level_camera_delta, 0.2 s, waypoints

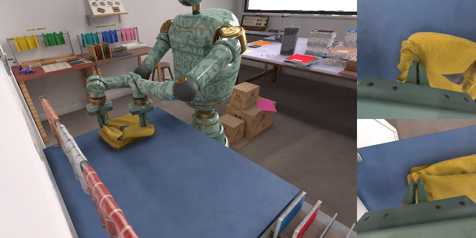R -407 546 919, -6 100 -5, 72 7 69, 7. L -201 556 929, -1 100 0, -90 -1 -43, 4. Base. Camera 1376, -2 50 87, 100 4 0

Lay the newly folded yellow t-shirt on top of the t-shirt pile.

R500500500 L500492500500499500503
